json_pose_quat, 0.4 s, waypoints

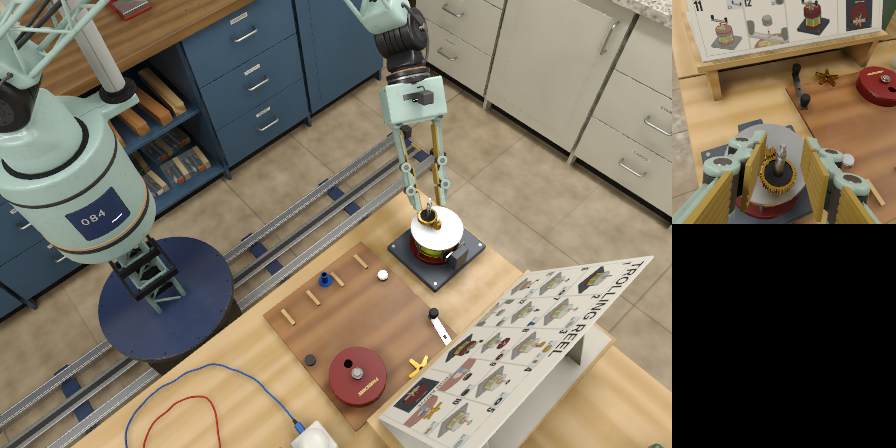R 700 554 162, 64 -37 -67, -50 -87 0, 39. Camera 1101 29 1056, -45 31 -83, 65 75 -7
{"arm": {"position": [0.700, 0.554, 0.162], "rotation": [0.105, 0.883, -0.235, 0.392], "gripper": 0.039}}

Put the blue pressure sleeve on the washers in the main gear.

{"arm": {"position": [0.689, 0.512, 0.222], "rotation": [0.085, 0.915, -0.245, 0.309]}}
